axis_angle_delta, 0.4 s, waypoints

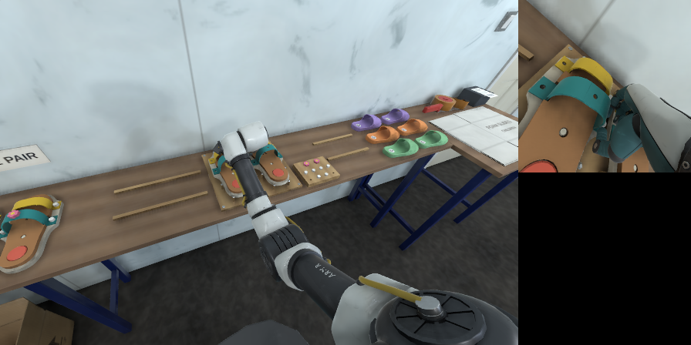R 649 -316 32, -1 -11 -99, 99 -17 1, 10, tips 17 27 107, 19 60 108, 7 44 68, -10 42 60, -22 40 54. Base. Head -30 40. Camera 113 -45 583, 60 -38 -71, -49 -87 5

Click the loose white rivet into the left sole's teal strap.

position: 0.1 -0.1 0.3; gripper: 1.0; thumb: 0.0 0.3 0.0; index: -0.1 0.4 0.0; middle: 0.0 -0.1 0.6; ring: 0.0 0.0 0.3; little: 0.1 -0.2 0.3
base: 0.0 0.1 0.0
head: 0.2 0.1
